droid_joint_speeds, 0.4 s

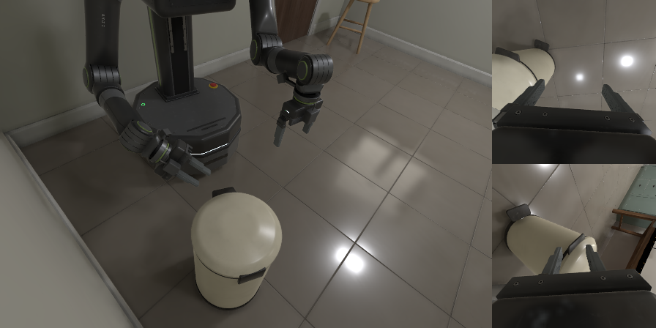R joints 2 18 90 61 -59 14, 518 -224 395, 53 59 -60, 18 62 77, 44. L joints 46 -13 66 -5 -111 17, 598 41 511, 0 0 -100, 0 100 0, 110. Torso joints 365. Camera 936 -452 992, -48 47 -74, 59 80 12

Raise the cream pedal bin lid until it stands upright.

[0.23, -0.20, -0.42, -0.10, 0.11, -0.19, 0.60, 0.00, 0.00, 0.00, 0.00, 0.00, 0.00, 0.00, 0.000]
